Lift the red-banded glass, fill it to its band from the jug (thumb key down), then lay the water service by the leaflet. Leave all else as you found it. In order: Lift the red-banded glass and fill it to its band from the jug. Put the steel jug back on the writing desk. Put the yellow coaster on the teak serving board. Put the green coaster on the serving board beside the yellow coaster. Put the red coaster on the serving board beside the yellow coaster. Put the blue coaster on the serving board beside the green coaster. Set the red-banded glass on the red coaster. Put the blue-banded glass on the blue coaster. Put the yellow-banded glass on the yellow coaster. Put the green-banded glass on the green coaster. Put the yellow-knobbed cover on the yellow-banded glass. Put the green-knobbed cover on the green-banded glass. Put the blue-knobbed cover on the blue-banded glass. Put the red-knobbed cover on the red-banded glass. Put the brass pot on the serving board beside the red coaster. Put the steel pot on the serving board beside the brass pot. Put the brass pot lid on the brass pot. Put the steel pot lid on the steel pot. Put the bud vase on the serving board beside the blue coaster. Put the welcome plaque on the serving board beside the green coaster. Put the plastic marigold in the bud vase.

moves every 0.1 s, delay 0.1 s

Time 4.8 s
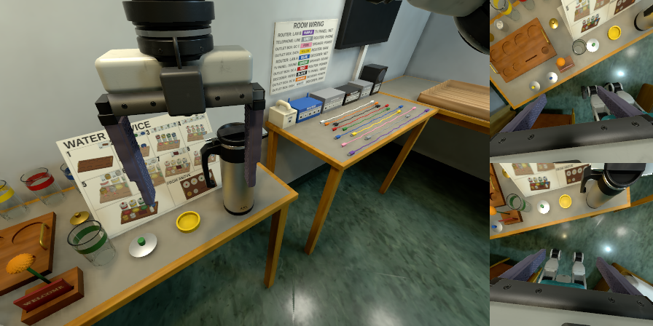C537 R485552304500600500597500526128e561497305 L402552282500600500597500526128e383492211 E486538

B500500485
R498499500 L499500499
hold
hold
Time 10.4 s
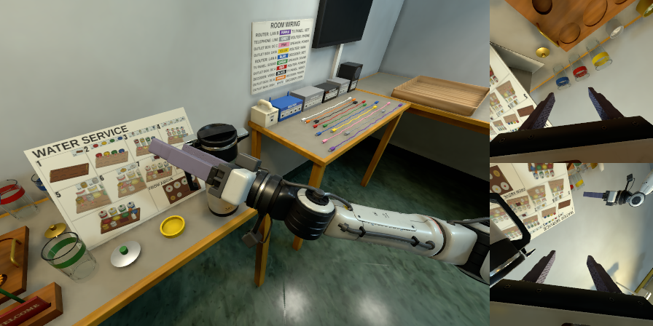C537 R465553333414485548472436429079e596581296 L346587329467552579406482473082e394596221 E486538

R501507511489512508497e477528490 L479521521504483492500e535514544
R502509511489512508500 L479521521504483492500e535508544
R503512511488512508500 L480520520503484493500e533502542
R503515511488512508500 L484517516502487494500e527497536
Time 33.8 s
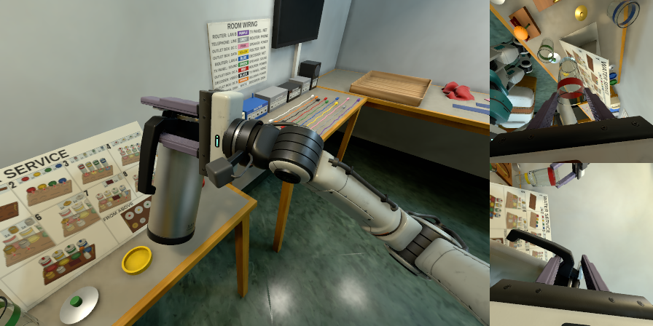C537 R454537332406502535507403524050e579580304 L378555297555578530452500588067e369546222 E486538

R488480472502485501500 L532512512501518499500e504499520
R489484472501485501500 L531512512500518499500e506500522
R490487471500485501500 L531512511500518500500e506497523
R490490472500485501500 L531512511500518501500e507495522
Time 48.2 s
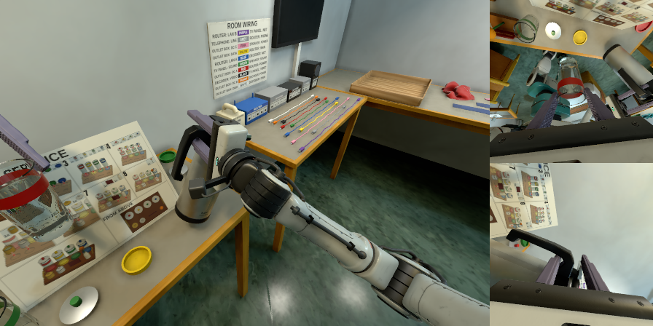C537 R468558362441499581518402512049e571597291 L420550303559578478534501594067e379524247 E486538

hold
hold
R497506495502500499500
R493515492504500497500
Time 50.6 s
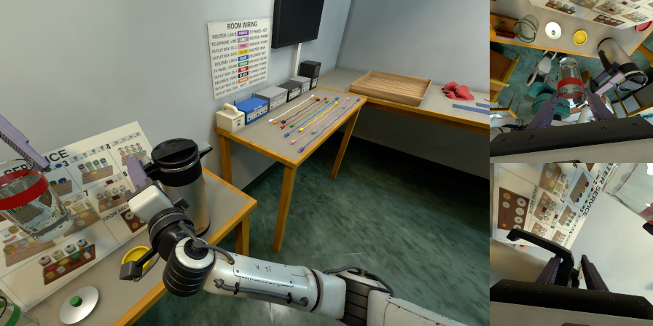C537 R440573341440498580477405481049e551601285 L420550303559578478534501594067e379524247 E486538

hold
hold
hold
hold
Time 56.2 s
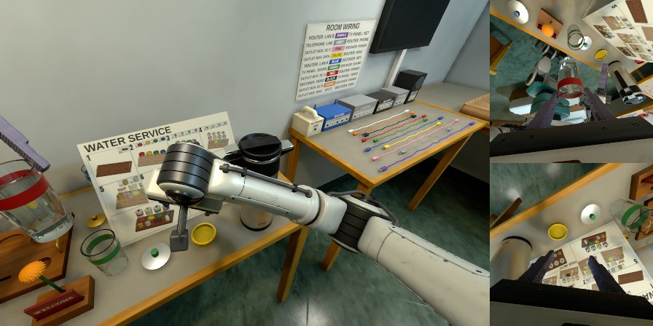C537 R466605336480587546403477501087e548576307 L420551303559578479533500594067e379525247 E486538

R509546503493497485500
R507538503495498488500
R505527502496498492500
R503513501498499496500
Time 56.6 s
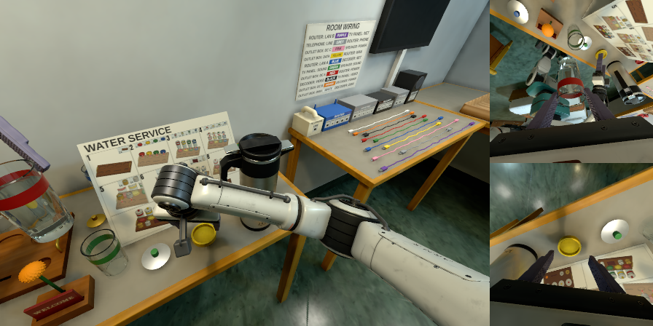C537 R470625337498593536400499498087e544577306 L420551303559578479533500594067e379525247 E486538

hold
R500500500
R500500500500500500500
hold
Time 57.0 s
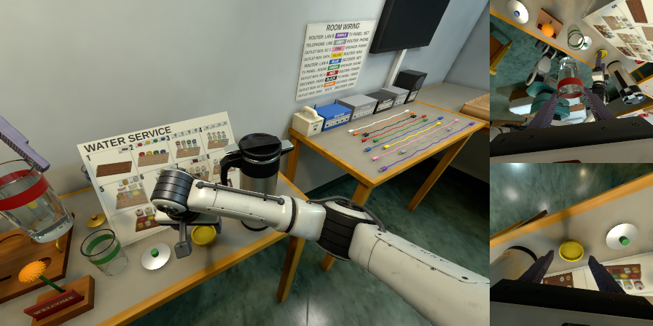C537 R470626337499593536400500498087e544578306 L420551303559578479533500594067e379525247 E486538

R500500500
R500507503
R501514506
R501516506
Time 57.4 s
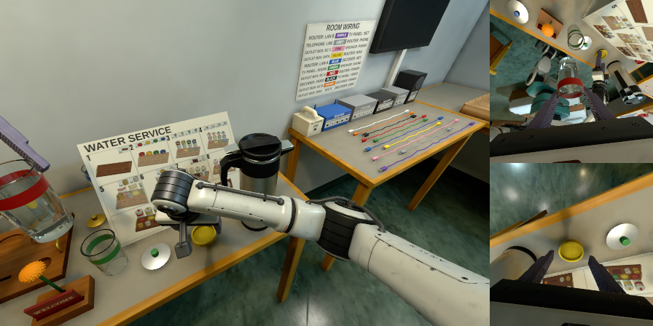C537 R470628338499593536400500498087e544578305 L420551303559578479533500594067e379525247 E486538

R500515505
R500509503
hold
hold
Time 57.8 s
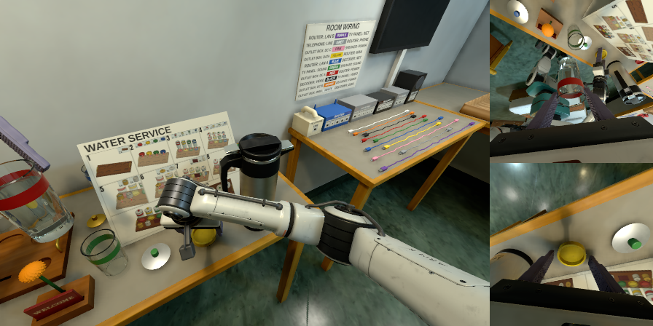C537 R470633340499593536400500498087e544579305 L420551303559578479533500594067e379525247 E486538

R500500500500500500460
R500500500500500500460
R500500499500500500460
R500499499500500500460
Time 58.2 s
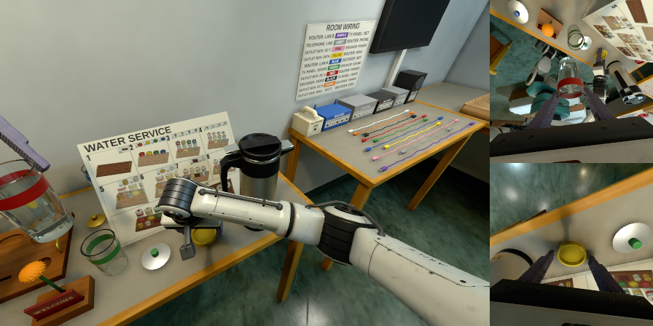C537 R470633340499593536400500498071e544579304 L420551303559578479533500594067e379525247 E486538

R500499500500500500490
R500500500500500500490
R500497500500500500490
R500485499
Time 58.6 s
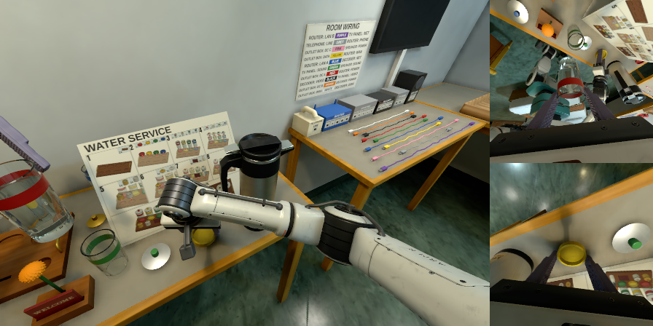C537 R470633340499593535400500498071e544579305 L420551303559578479533500594067e379525247 E486538

R501470497
R503459491
R504453484
R506452479e501472514
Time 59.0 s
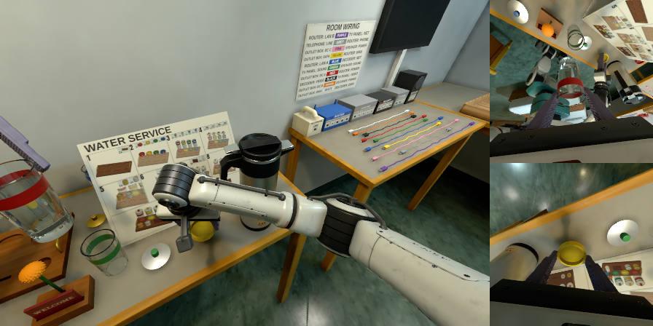C537 R471619337499593536400500498071e544574308 L420551303559578479533500594067e379525247 E486538

R506451478e503460518
R507452478e502453517
R507452477e502450514
R507452477e500449510
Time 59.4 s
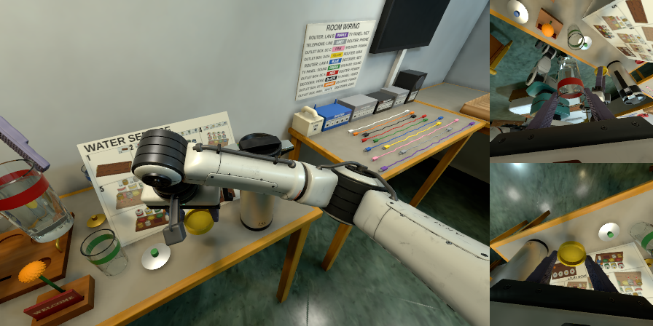C537 R473597328499593536400500497071e545555315 L420551303559578479533500594067e379525247 E486538

R506454478e502447507
R506462481e501455503 Le501501502
R504472486e500469500
R502485493e501484500
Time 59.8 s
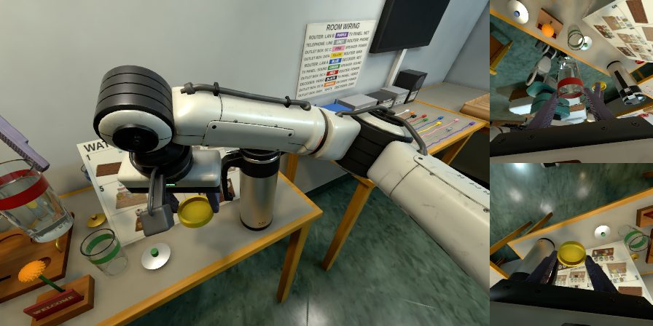C537 R476578318499593536400500498071e545536316 L420550303559578479533500594067e379524247 E486538

R501496498500500500500e501494500
hold
R500500500
hold
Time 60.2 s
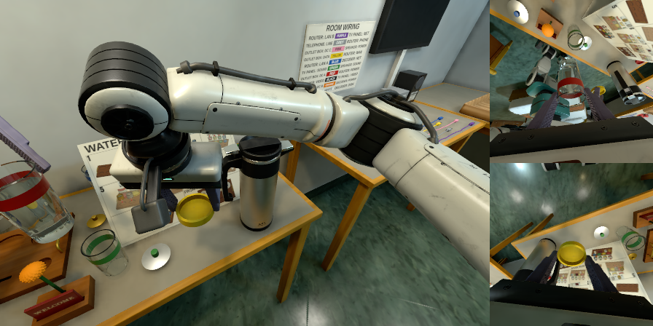C537 R476577318499593536400500498071e546535316 L420551303559578479533501594067e379525247 E486538

hold
B504500502
B515500510
B529501521
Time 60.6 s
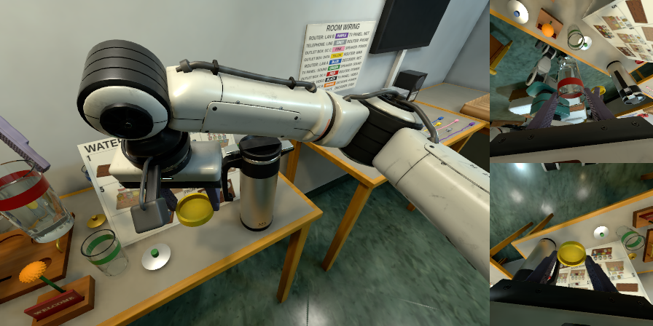C537 R476577318499593536400500498071e544535318 L420551303559578479533500594067e378525248 E486538

B543501530
R498501502 B552501536
L499500501 B556502540
B555502539
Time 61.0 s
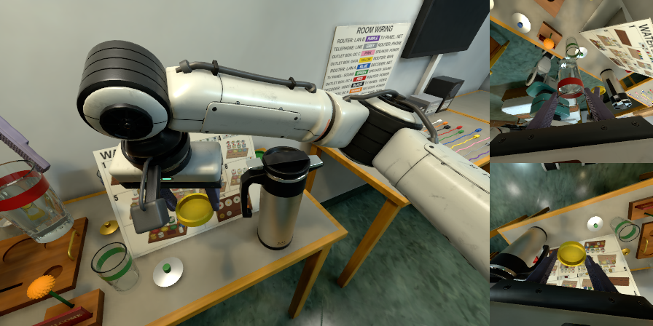C537 R476577318499593536400500498071e545535316 L419551303559578479533500594067e378525247 E486538

B550502535
L500498499 B540501528
B526501519
L502497498 B510500509
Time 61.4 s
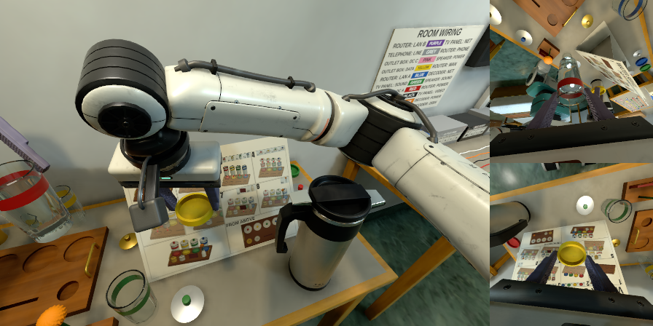C537 R476577318500593535400500498071e545534317 L419551303559578478533501594067e378525246 E486538

B501500505
R502499498 B498500511
B499500522
R499500500 L498500500 B500500532
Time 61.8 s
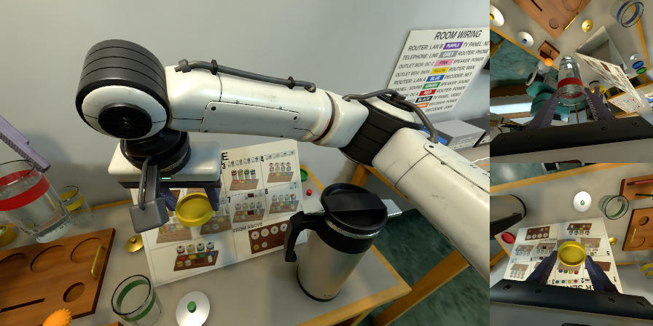C537 R476577318499593536400500498071e544535317 L420551303559578479533500594067e378525246 E486538

B501500540
R499499499 L499499499 B501500548
B500500555
B500500562
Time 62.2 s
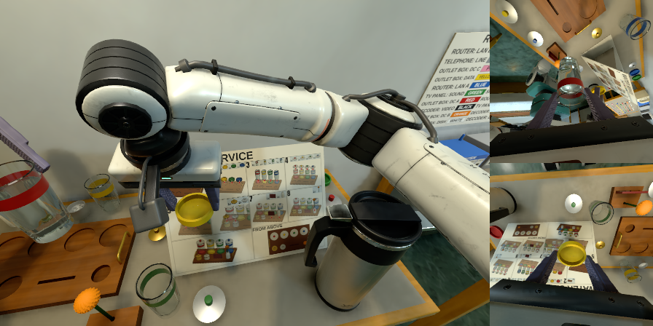C537 R476577318499593536400500498071e543535317 L419551303559578479533500594067e378525244 E486538

B500500567
R500500500 L500498499 B500500572
B500500575
B500500578
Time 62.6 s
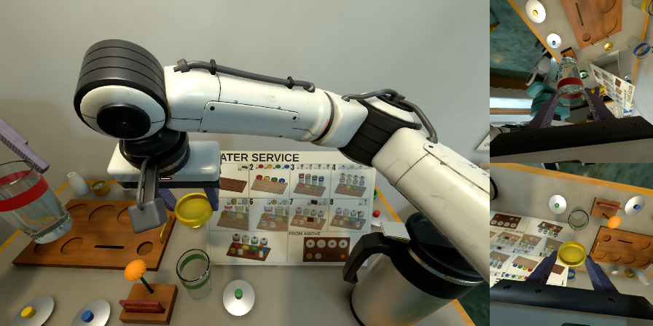C537 R476577318499593536400500498071e545535316 L419551303559578479533500594067e378525247 E486538

R500500499500499500500 B500500579
B500500579
L500499500 B500500578
B500500575
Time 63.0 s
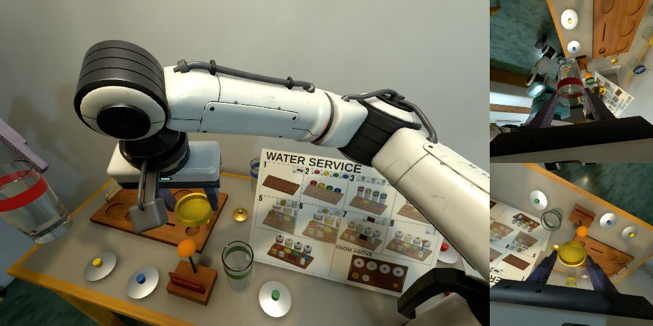C537 R476577318499593536400500497071e542535317 L419551303559578479533500594067e378525243 E486538

B500500572
B500500568
B500500563
B500500556
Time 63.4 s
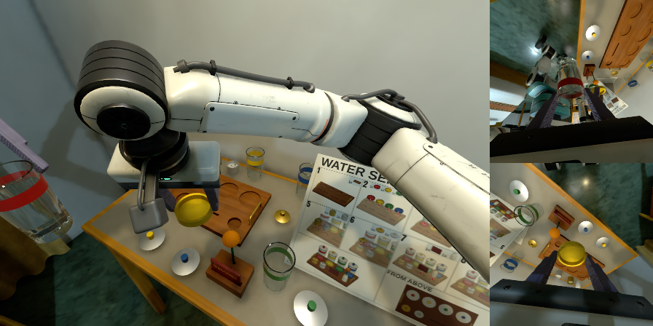C537 R476577318499593536400500497071e543535317 L419551303559578479533500594067e378525244 E486538

B500500549
B500500541
R501500500 B500500532
B500500523
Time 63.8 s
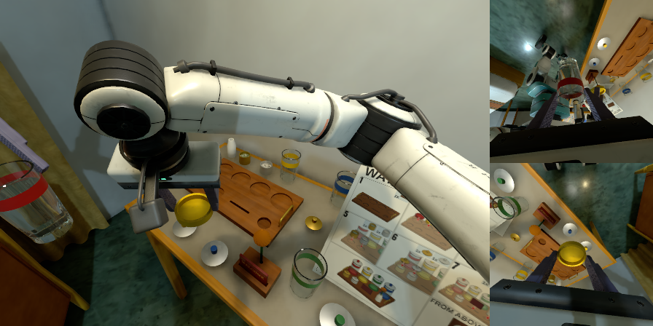C537 R476577318499593536400500497071e545535316 L419551303559578479533500594067e379525247 E486538

L501499501 B500500514
R501499501500501500500 L502499501
hold
R501500500
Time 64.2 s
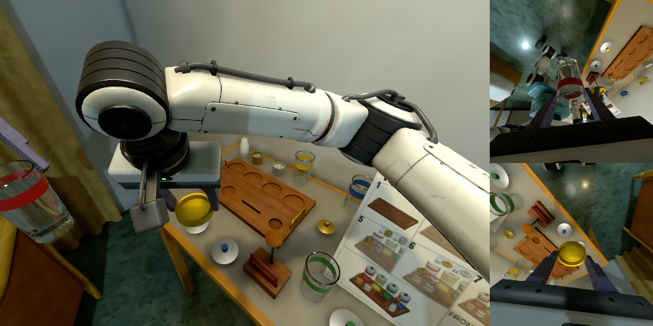C537 R476577318500593536400500498071e545535316 L420551303559578479533500594067e379525247 E486538

hold
hold
hold
R505507512e513494502
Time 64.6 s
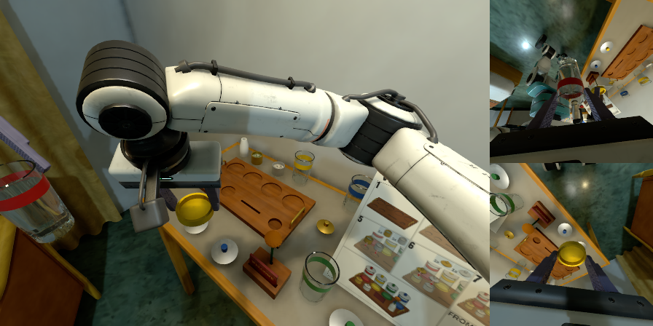C537 R476577318500593536400500498071e545535316 L420551303559578479533500594067e379525247 E486538

R510515526e524489503
R514521536e529485502
R517525542e529490501
R518525545500499501500
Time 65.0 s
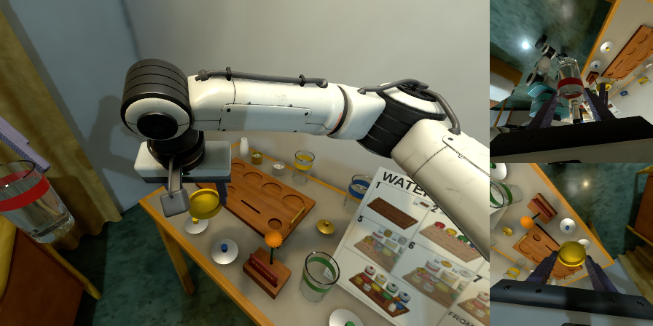C537 R481585330500593536400501498071e556529317 L420551303559578479533500594067e379525247 E486538

R517525545
R517526544
R517526544501499500500
R518526544
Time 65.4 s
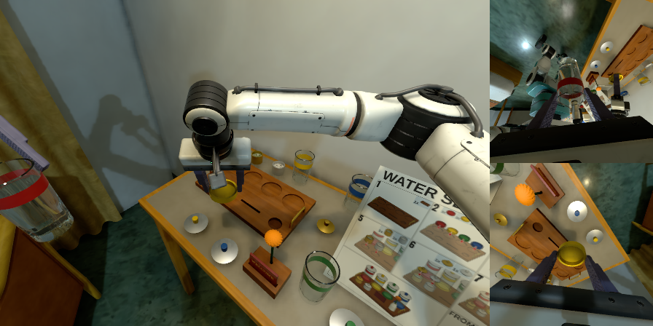C537 R488596350499594535400500497071e564536318 L420550303559578479533500594067e379524247 E486538

R518526544
R517527545
R516526545
R517526544501499500500
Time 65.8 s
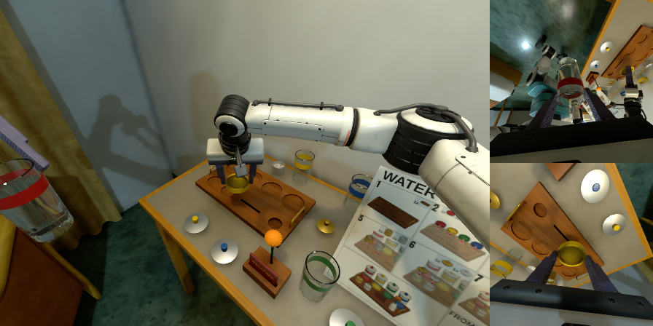C537 R497609373499594535400500496071e566542318 L420550303559578479533500594067e379525247 E486538

R517526544
R516526544
R515524543
R512520535
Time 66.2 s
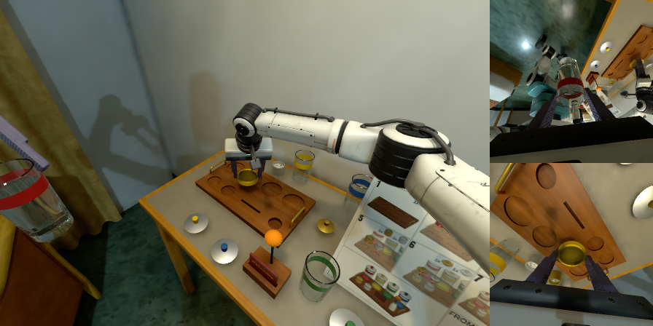C537 R504621393499594535400500495071e559549317 L420550303559578479533500594067e379525247 E486538

R508515525
R504507513
R500502503
hold
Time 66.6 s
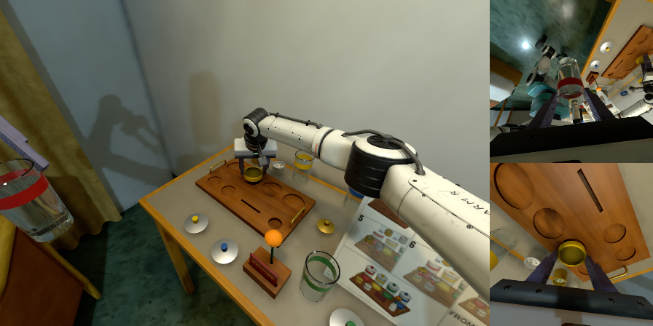C537 R507625400499593536400500495071e553551317 L420550303559578479533500594067e379525247 E486538

hold
hold
hold
hold
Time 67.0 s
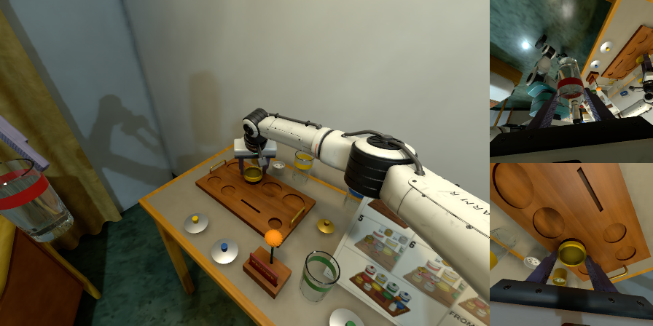C537 R506625400499593536400500495071e553551317 L420550303559578479533500594067e379525247 E486538

R499499500
hold
hold
hold
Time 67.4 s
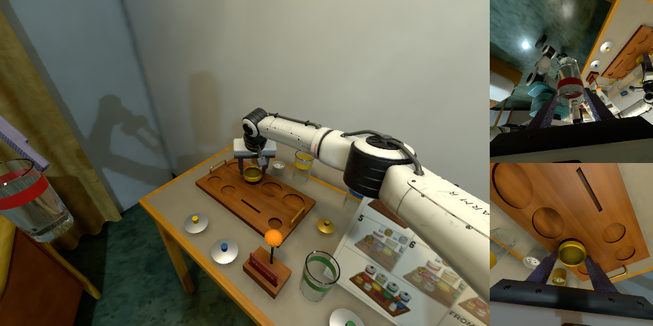C537 R506625400499593536400500495071e553551317 L420550303559578479533500594067e379525247 E486538

R500503500
R501507501
R501508501
R500508500
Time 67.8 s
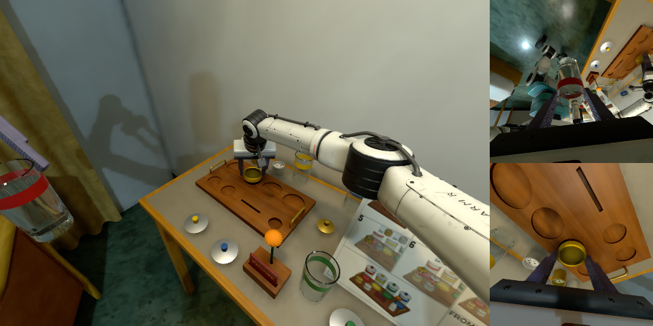C537 R506627400499593536400500495071e552552316 L420550303559578479533500594067e379525247 E486538

R500508500
R500507500
R500504500500499500500
hold
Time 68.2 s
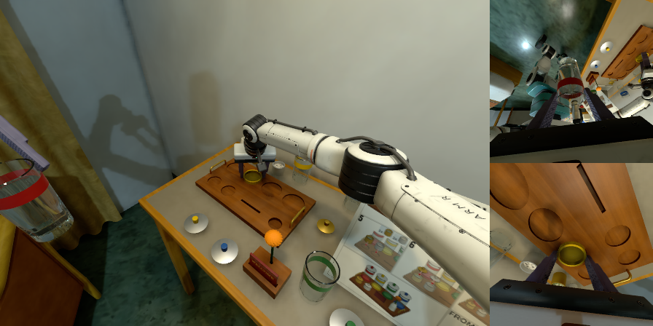C537 R506630400498593536400500495071e551554316 L420550303559578479533500594067e379525247 E486538

hold
R500501500500500500516
hold
hold
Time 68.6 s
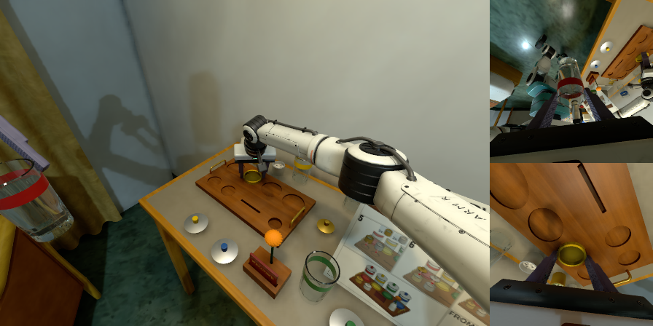C537 R506630400498593536400500494071e551554316 L420550303559578479533500594067e379525247 E486538

hold
hold
hold
R501498499
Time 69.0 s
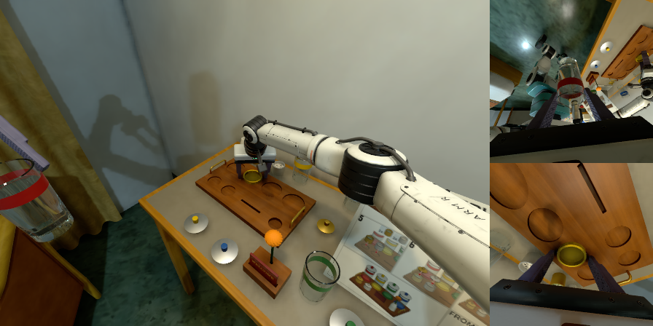C537 R506630400498593536400500494087e551554316 L420550303559578479533500594067e379525247 E486538

R501486495
R502473490
R507466484500501500500e532480503
R512463479
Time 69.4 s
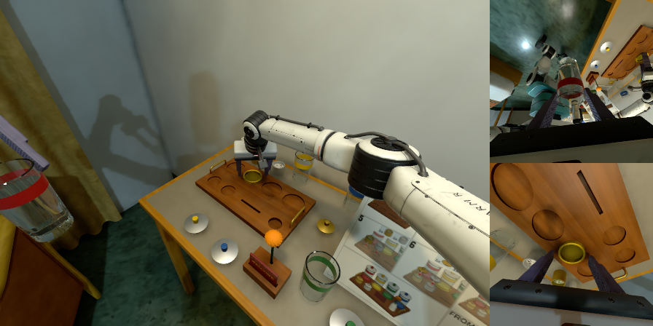C537 R508621396498593536400500495087e561549318 L420550303559578479533500594067e379525247 E486538

R518463475499502500500
R523464472499503500500
R525464472499503500500
R525463472499503500500
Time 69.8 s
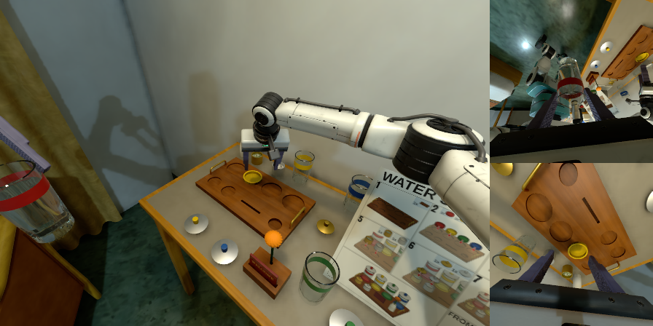C537 R517605384500593537400500498087e579542316 L420551303559578479533500594067e379525247 E486538

R525463472499503500500
R525464472499503500500e530482489
R525464471498503500500e529482487
R525464471498503500500
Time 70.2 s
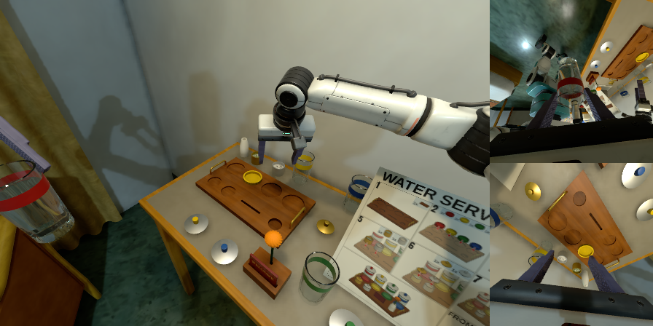C537 R527591374501593537400500502087e593535311 L420551303559578479533500594067e379525247 E486538

R525464472499503500500
R525463472499503500500
R525463472499503500500
R524464472499503499500
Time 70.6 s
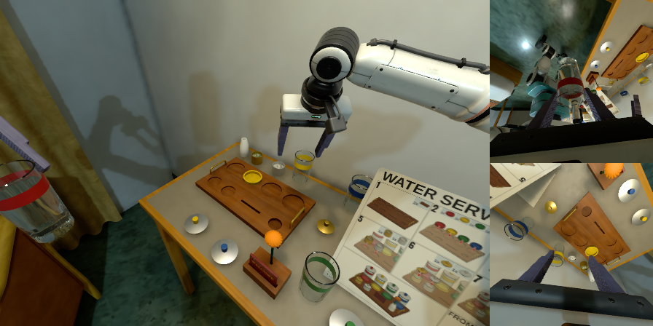C537 R538574361502593537400499507087e604529305 L420551303559578479533500594067e379525247 E486538

R524464472499503499500
R523465473499503500500
R520472478
R514480484499502500500e508491491
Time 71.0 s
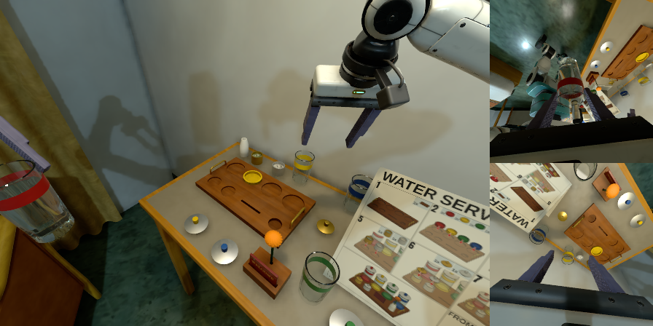C537 R548559350503593537401499511087e611525299 L420551303559578479533500594067e379525247 E486538

R507489492
R503496497
hold
R500500500
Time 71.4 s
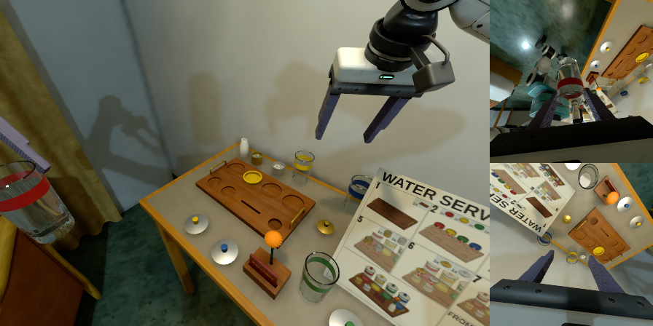C537 R551555347504593536401500512087e612524297 L420551303559578479533500594067e379525247 E486538

B500500499
B500500490
B500500475
R502500500 B500500459
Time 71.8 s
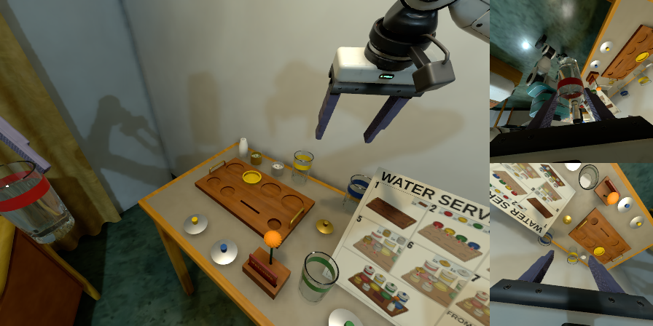C537 R551555347504593536401500512087e612524298 L420551303559578479533500594067e379525247 E486538

L502499501 B500500446
R502500500 L502499501 B500500438
B500500435
B500500438
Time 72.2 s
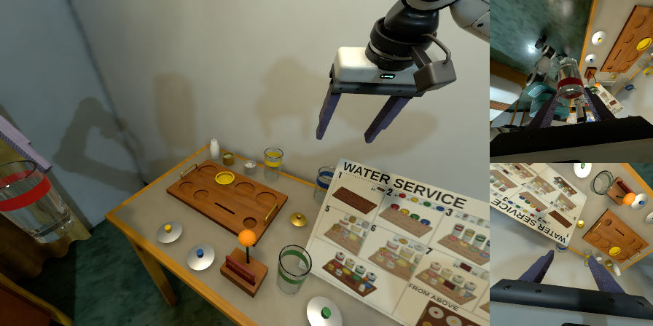C537 R552555347504593536401500512087e612524297 L420551303559578479534501594067e379525247 E486538

B500500445
B500500458
B500500474
R498500500 L498499499 B500500490
